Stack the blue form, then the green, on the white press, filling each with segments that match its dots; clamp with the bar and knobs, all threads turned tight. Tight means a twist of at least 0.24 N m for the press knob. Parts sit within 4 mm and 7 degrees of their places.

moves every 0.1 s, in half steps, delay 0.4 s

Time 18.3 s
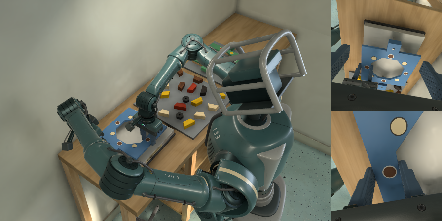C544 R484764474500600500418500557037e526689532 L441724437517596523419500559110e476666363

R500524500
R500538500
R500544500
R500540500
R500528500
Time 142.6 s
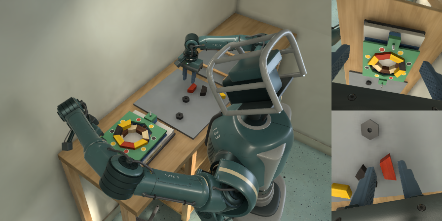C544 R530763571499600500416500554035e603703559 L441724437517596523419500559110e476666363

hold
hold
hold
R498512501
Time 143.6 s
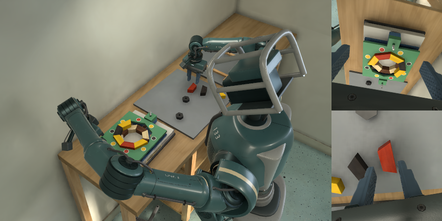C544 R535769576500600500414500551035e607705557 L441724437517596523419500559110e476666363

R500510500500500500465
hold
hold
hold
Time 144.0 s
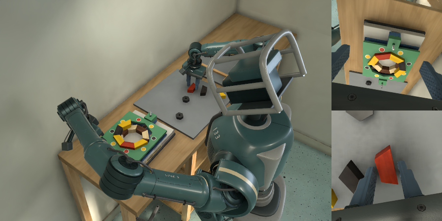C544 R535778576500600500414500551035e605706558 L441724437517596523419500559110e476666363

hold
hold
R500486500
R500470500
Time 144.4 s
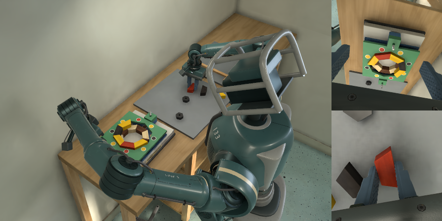C544 R534780576500600500414500551025e605706558 L441724437517596523419500559110e476666363

R497442495500502500500
R490422485500506500500
R469414465500516500500
R452422443499526498500
R434432424499534498500e442468511
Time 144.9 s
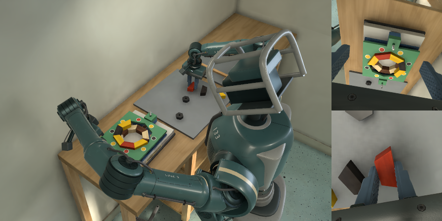C544 R535777576500600500414500551025e606706558 L441724437517596523419500559110e476666363

R424444414499540498500e430458511
R421452409500544500500
R419464405500548500500
R415478403498550501500
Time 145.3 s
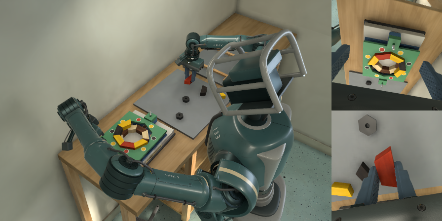C544 R529760569500600500421500561025e603703559 L441724437517596523419500559110e476666363

R412488400498552501500
R412494400498552501500e394464480
R412498400500552500500e390468471
R415502403500552500500e392476462
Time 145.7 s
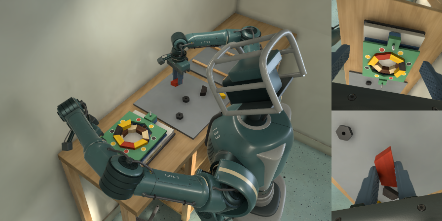C544 R512750550500600501443500582025e586695560 L441724437517596523419500559110e476666363

R415506403498552501500e394482454
R419516410498544501500e402486448
R428526416500536500500e411498447
R440534430500528500500
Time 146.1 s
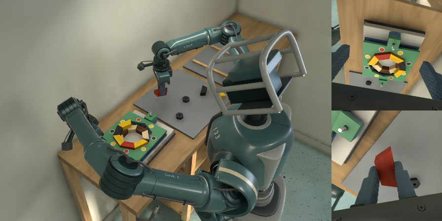C544 R494748529500600500477500597025e563688556 L441724437517596523419500559110e476666363

R451536446499520503500
R470530470499512503500
R485522486
R495512496500502500500
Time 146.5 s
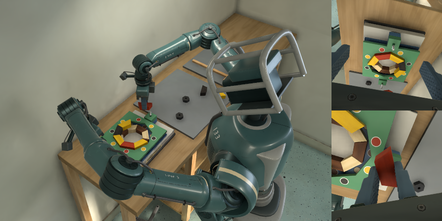C544 R477751510501600500509500600025e542685545 L441724437517596523419500559110e476666363

R499504498
hold
hold
R503512498500502500500
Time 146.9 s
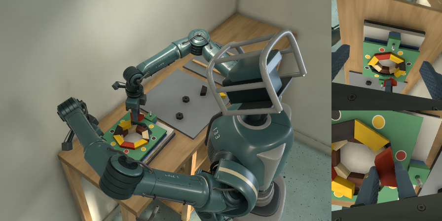C544 R470757502500600500519500598025e533688539 L441724437517596523419500559110e476666363

R505526494
R505538494
R501540497
R498528504
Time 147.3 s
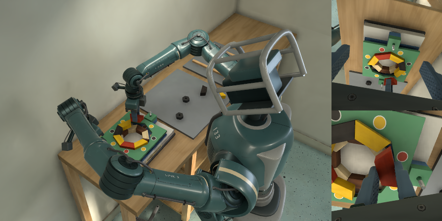C544 R469758501500600500520500598025e533688539 L441724437517596523419500559110e476666363

R497516507
R497506507
hold
hold
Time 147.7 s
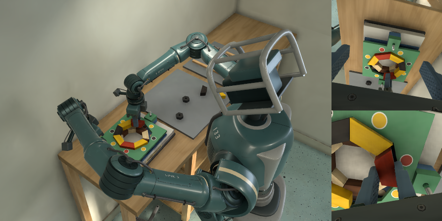C544 R470766500500600500520500598025e532691539 L441724437517596523419500559110e476666363

hold
R500498500500500500510
hold
hold
hold
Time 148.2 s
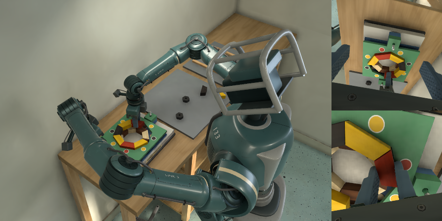C544 R470767501500600500521500598025e532692539 L441724437517596523419500559110e476666363

R500494500
R500480500
R503456501
R505430504500502500500
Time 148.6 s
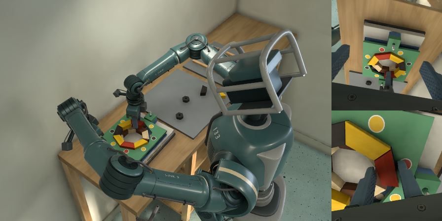C544 R470767501500600500521500598035e532692539 L441724437517596523419500559110e476666363

R520424511500506500500
R541436525500510500500
R568458543500514500500e570472542
R591482562500520500500
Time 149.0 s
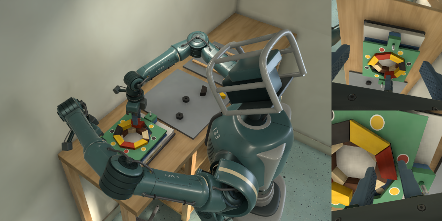C544 R470760502500600500521500598035e532690539 L441724437517596523419500559110e476666363

R605498569501524497500
R612504571501526497500
R609504571500528500500
R613504573500528500500
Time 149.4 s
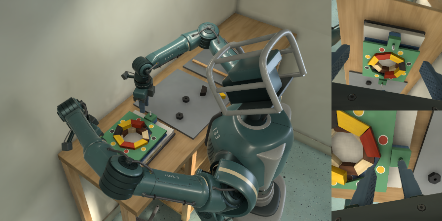C544 R480748508499600500529500596035e542684545 L441724437517596523419500559110e476666363

R612504571501528497500
R613504573501528497500
R613508573501528497500
R613514573502528499500
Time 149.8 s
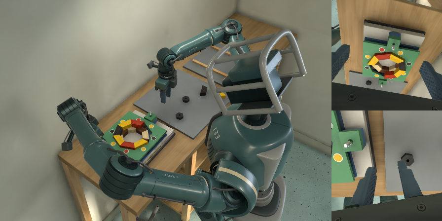C544 R504749523499600500547501588035e567686557 L441724437517596523419500559110e476666363

R609522571502526499500
R607530572501524497500e618580456
R607538572501522497500e605580445
R605544569500522500500e594568436
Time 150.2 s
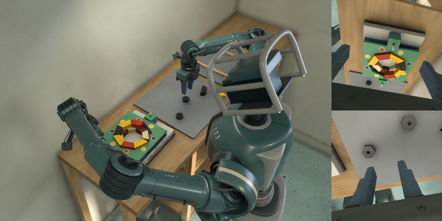C544 R527750538499600500564501577035e596698560 L441724437517596523419500559110e476666363

R600548565502520499500e583540436
R588546558501518497500
R568536546501514497500
R543524531502508499500
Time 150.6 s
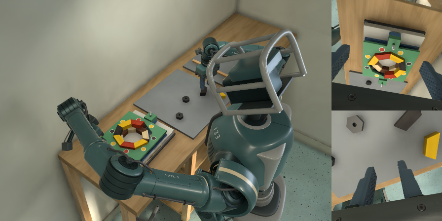C544 R550757553499600500576501565035e621714551 L441724437517596523419500559110e476666363

R523512516
R509504506
hold
hold
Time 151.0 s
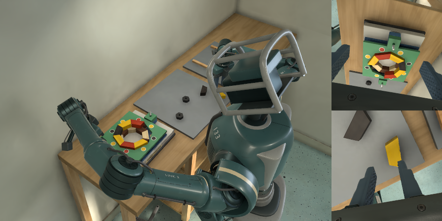C544 R566765563500600499583501555035e636721539 L441724437517596523419500559110e476666363

R500514500500502500500
R500528500
R500542500e501506497
R498550501e501508497
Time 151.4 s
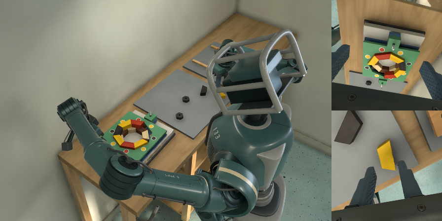C544 R568766565500600500584500555035e637721537 L441724437517596523419500559110e476666363

R497546499500502500500
R499534498
R500520500
R500510500500500500465
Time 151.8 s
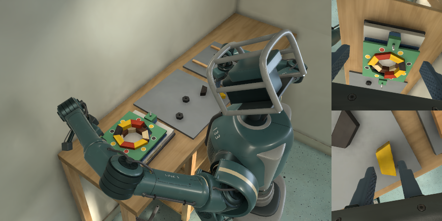C544 R568773565500600500584500554035e638722537 L441724437517596523419500559110e476666363

hold
R500500500
hold
hold
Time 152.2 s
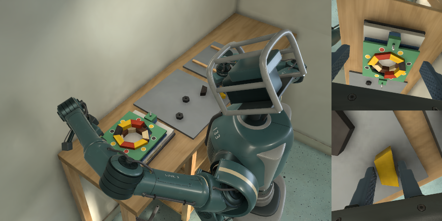C544 R568780565500600500585500553035e638722537 L441724437517596523419500559110e476666363

hold
R500486500
R499470498
R495444496e495504503
R486422490e486504512
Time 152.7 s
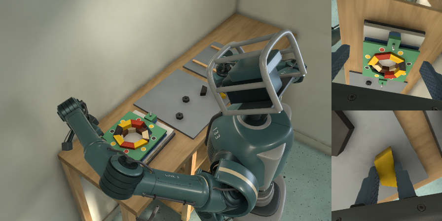C544 R568780565500600500585500553025e638722537 L441724437517596523419500559110e476666363

R464416472e473488528
R440426451e458462545
R420436436500498500500
R409444427
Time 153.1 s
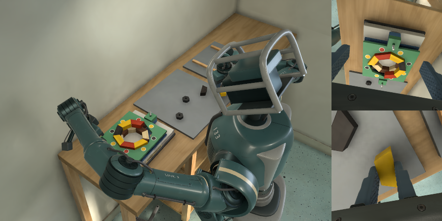C544 R568773564500600500585500553025e637722537 L441724437517596523419500559110e476666363

R404454423
R401462422
R398474422
R397484420498498501500
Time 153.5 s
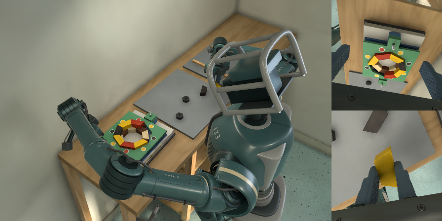C544 R556757555500600501584500553025e629716545 L441724437517596523419500559110e476666363

R396492418
R396496418e366444509
R396500418498500501500e360450494
R397500420e363456480
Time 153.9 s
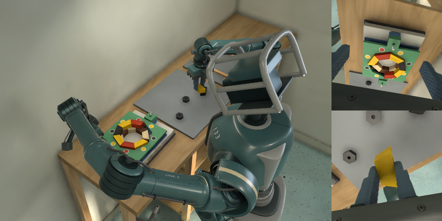C544 R536749539500600501584499554025e607704557 L441724437517596523419500559110e476666363

R397504420e367466468
R397506423
R402518427
R409528431498498501500
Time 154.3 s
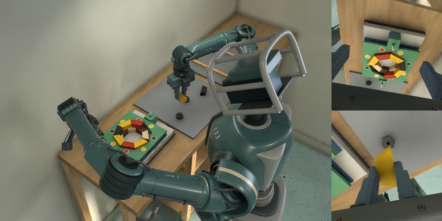C544 R514748522500600501584499555025e578692560 L441724437517596523419500559110e476666363

R426534444
R438536455
R460532474
R480524489
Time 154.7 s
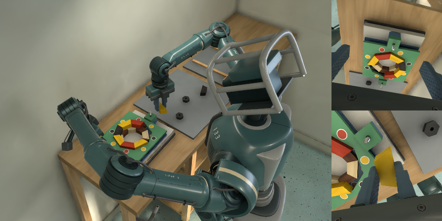C544 R493749505501600500584499555025e551687551 L441724437517596523419500559110e476666363

R494512499
hold
hold
R498512497500502500500
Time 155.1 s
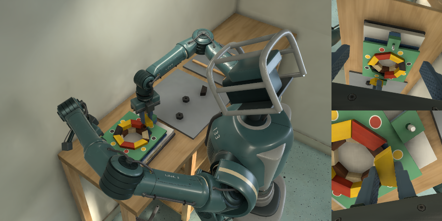C544 R480756495501600500583500556025e537690543 L441724437517596523419500559110e476666363

R497526492500504500500
R498538494
R500540500
R502530506
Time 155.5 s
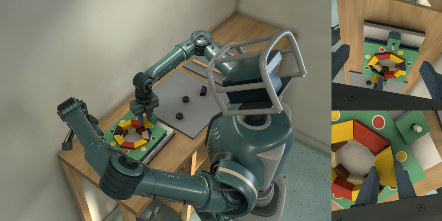C544 R480758495500600500583500555025e536691543 L441724437517596523419500559110e476666363

R503514508
R502504506
hold
hold
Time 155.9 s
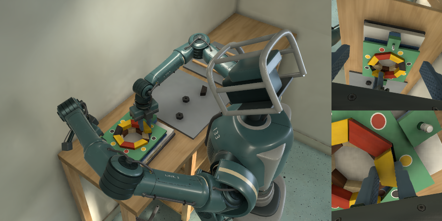C544 R479766494500600500584500554025e534694542 L441724437517596523419500559110e476666363

hold
R500500500500500500510
hold
hold
hold
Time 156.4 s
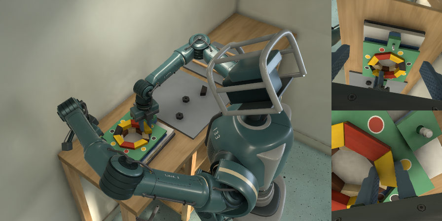C544 R480767495500600500584500554025e535695543 L441724437517596523419500559110e476666363

R500494500
R500482500
R501460502e503476498
R504436502e509462499
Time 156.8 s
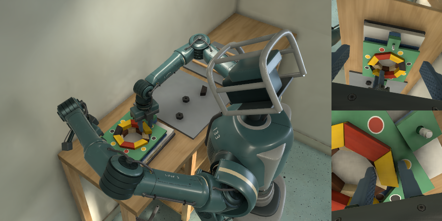C544 R480767495500600500584500554035e535695543 L441724437517596523419500559110e476666363

R511428512500504500500
R525434526500508500500
R543454548500514500500
R561478568500522500500
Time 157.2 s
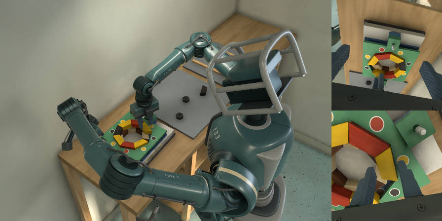C544 R480761495500600500584500554035e536693543 L441724437517596523419500559110e476666363

R574494583502526499500
R580502588502528499500
R581502590500528500500
R585502592499530498500
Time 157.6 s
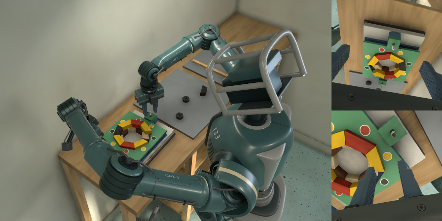C544 R486749502499600500588501547035e543686547 L441724437517596523419500559110e476666363

R584502591499530498500
R582504592502532499500
R581508590502530499500
R581516590502528499500
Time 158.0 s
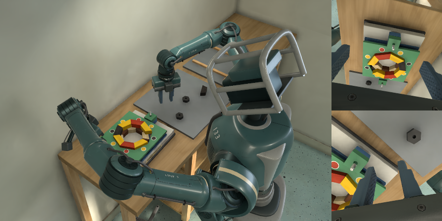C544 R503749521499600500596501528035e566689557 L441724437517596523419500559110e476666363

R581524590502528499500
R581530590500528500500
R577536588500526500500
R575544585502524499500e570534471
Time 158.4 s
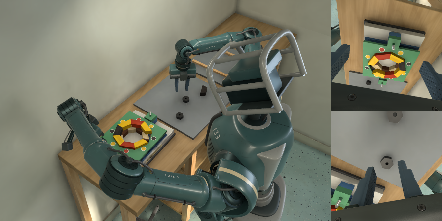C544 R521750540499600500600501506035e590697560 L441724437517596523419500559110e476666363

R569546576502520499500e557532473
R558542564500516500500e545526477
R543534548500512500500e526514485
R529522531502508499500e513508491
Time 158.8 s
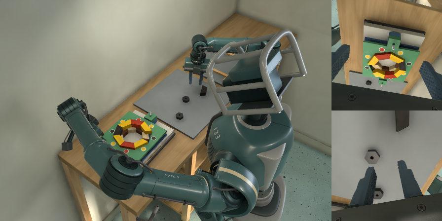C544 R538757559499600500599501486035e611706556 L441724437517596523419500559110e476666363

R516512516502506499500
hold
hold
hold
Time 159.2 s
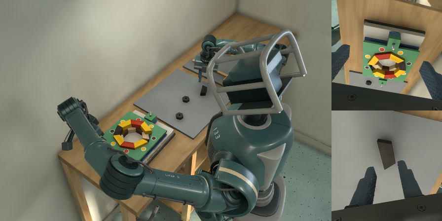C544 R549765571500600500597500476035e621711551 L441724437517596523419500559110e476666363

hold
hold
R498500501
hold
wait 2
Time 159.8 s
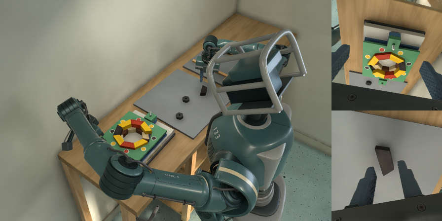C544 R550766572500600500596500474035e622712551 L441724437517596523419500559110e476666363

R497510495
R494524492500498500500
R494542492
R494556492
R497550495
